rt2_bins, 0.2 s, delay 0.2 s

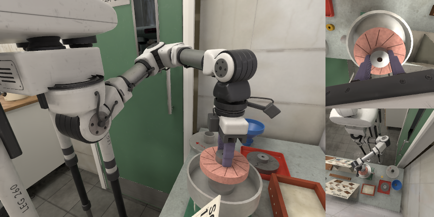R 582 109 234, 0 -1 -100, 35 -94 1, 39. Base. Camera 595 -263 513, -40 83 -38, 91 42 -5

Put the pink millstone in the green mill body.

0 128 128 124 128 128 128 189 128 128 128
